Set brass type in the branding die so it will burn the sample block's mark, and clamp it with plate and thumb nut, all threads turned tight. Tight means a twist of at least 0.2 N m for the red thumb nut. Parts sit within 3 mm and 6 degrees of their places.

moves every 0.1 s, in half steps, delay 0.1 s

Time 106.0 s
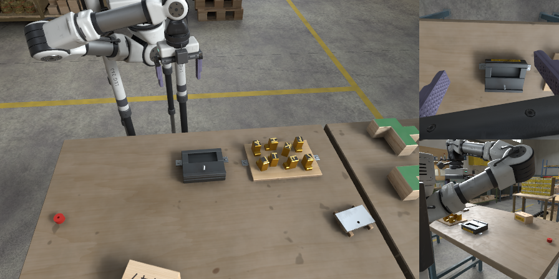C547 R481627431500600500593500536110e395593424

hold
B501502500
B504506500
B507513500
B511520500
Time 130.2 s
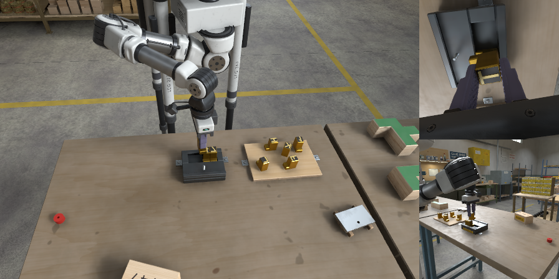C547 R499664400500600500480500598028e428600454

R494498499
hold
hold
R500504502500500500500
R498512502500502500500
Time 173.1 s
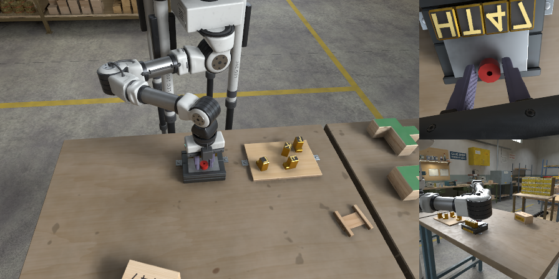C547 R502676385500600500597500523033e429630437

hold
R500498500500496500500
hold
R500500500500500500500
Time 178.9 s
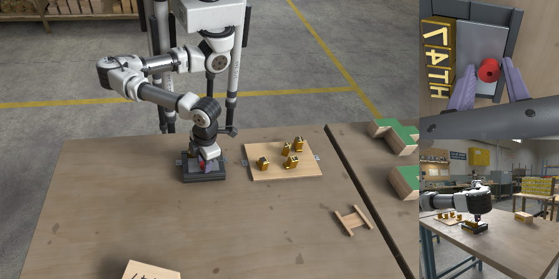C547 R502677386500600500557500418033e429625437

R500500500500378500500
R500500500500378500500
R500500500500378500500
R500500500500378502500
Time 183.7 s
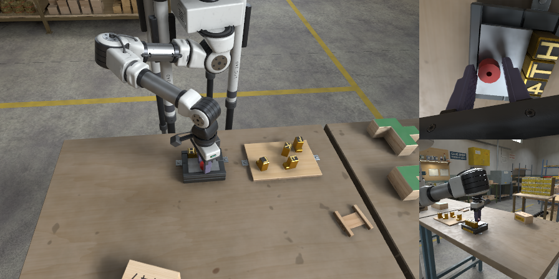C547 R502677385500600500446500584033e430608440

R500500500500380500500
R500500500500380500500
R500500500500380500500
R500500500500380500500e499530494
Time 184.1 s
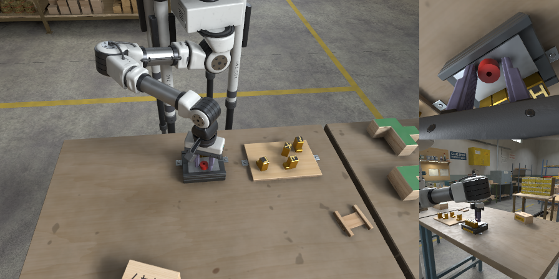C547 R502677385500600500401500514033e429614439

R500500500500380500500
R500502500500380500500
R500500500500380500500
R500500500500380500500
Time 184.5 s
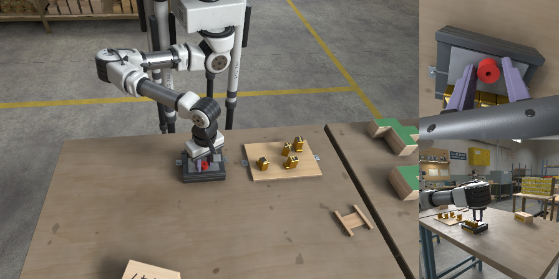C547 R502677385500600500418500443033e429619438

R500500500500380500500
R500500500500380500500
R500500500500380500500
R500500500500380500500
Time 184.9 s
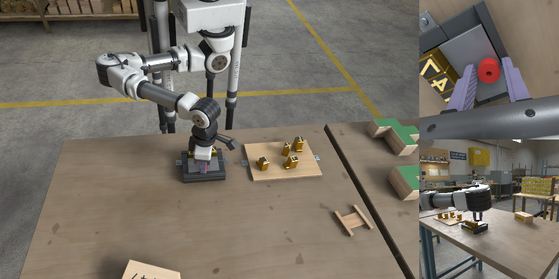C547 R502677385500600500500500400033e428623438

R500500500500380502500e499522496
R500500500500380502500
R500500500500380500500
R500500500500380500500
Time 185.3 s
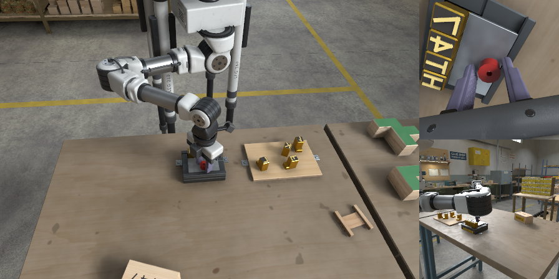C547 R502677385500600500576500435033e429627437

R500500500500388500467
R500502500500428500500
R500502500500470500500
hold
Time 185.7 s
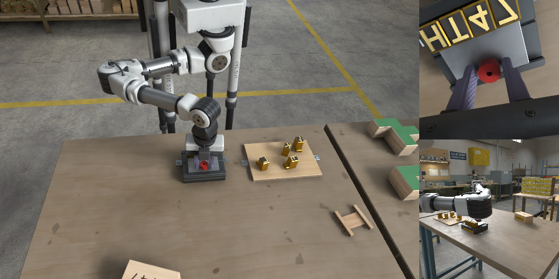C547 R502677385500600500600500502033e429629437

hold
hold
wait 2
R500500500500546500500
R500500500500592500500
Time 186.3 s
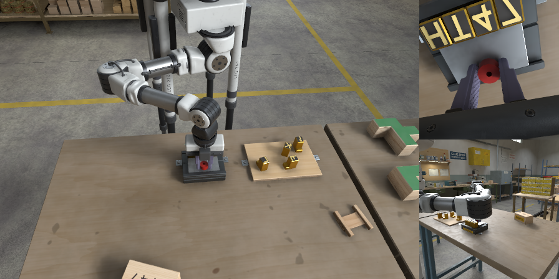C547 R502677385500600500600500504025e428629437

R500500500500614500500
R500500500500616500500
R500500500500616500500e500494500
R500500500500616500500
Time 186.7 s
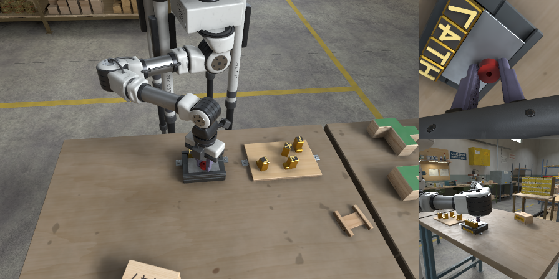C547 R502677385500600500578500437025e428626437

R500500500500616500500
R500500500500616500500
R500500500500616498500
R500500500500614498500
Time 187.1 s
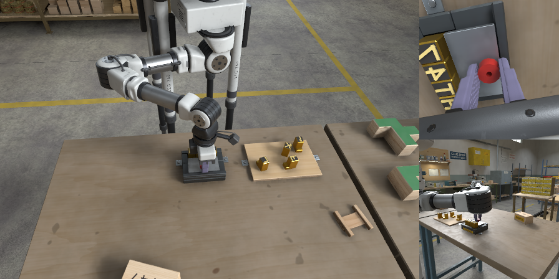C547 R502677385500600500517500401025e429624437

R500500500500614500500
R500500500500616500500
R500500500500616500500
R500500500500616500500
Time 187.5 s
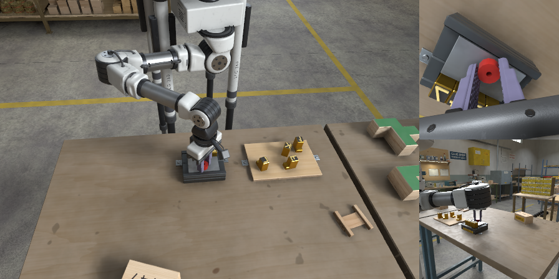C547 R502677386500600500431500427025e429620438

R500500500500616500500
R500500500500616500500e502484502
R500500500500616500500
R500500500498616500500
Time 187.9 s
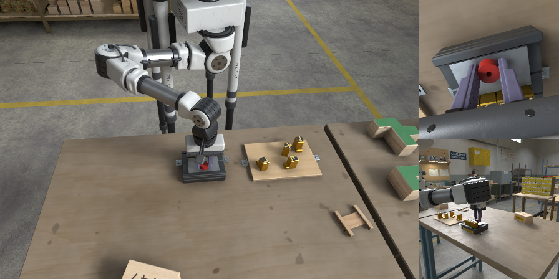C547 R502677386500600500400500501025e429615439

R500500500498614500500
R500500500500610500500
R500500500500592500500
R500500500500568500500
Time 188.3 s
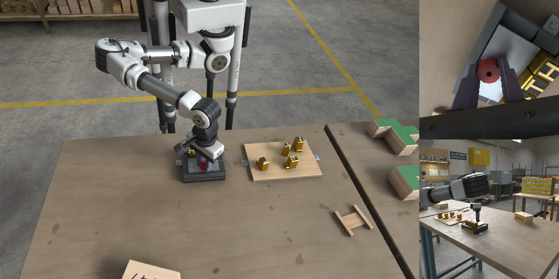C547 R502677386500600500425500566025e430610439

R500500500498550500500
R500500500498538500500e498498502
R500500500498522500500
hold
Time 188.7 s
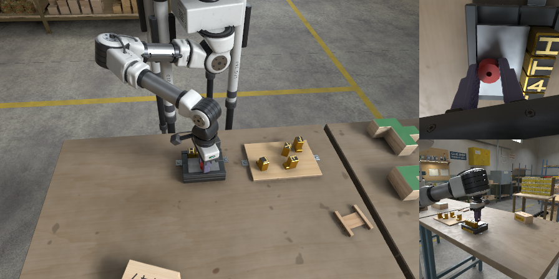C547 R502678386500600500465499594025e431608439

hold
R500500500500502500515
hold
hold
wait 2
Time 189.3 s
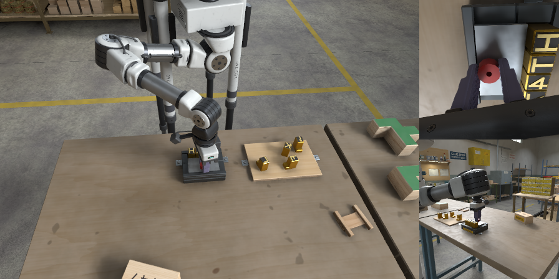C547 R502678386500600501468499595031e431608439

hold
R500496500
R500474500
R500448500
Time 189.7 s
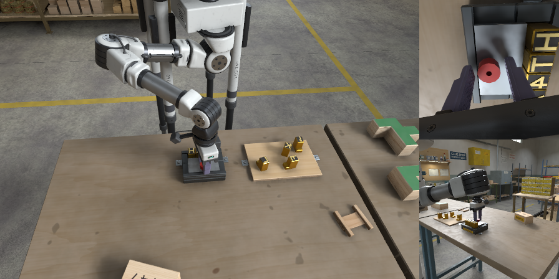C547 R502677386500600501469499595040e431608439

R500416500
R500398500
R500406500
R500430500
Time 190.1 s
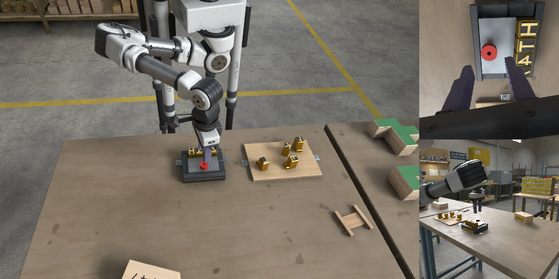C547 R502662385500600500469500595040e432601442

R500462500
hold
hold
hold
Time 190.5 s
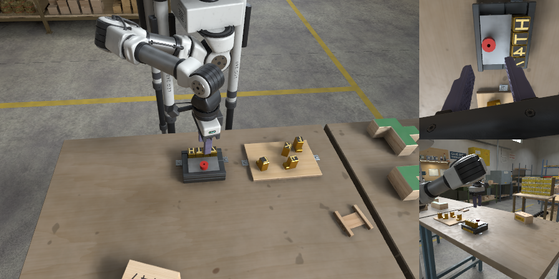C547 R502652386500600500469500595040e433596443

hold
hold
hold
hold
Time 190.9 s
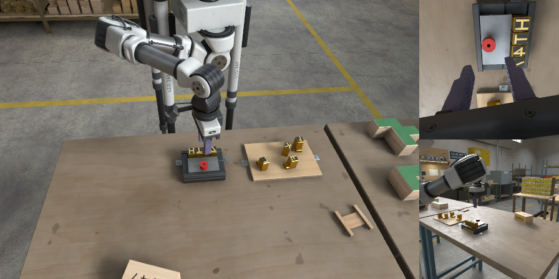C547 R502652386500600500469499595040e433596443

hold
hold
hold
hold
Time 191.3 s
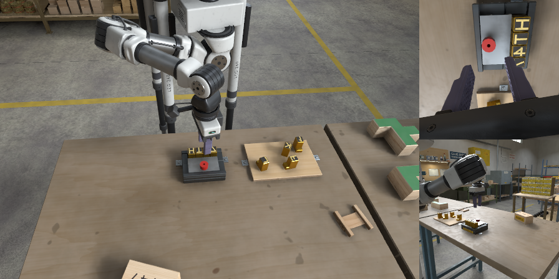C547 R502652386500600500469499595040e433596443

done
